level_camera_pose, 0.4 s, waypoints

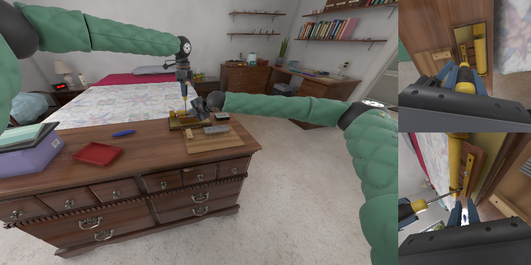R -53 348 659, -61 58 54, 44 82 -38, 14. L -79 247 711, 0 100 0, 17 0 99, 29. Base. Head -6 35. Camera 461, 0 58 81, 100 0 0
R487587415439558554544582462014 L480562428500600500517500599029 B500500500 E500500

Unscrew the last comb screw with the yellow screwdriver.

L480563428500600500506500600000 B500501500 E503499
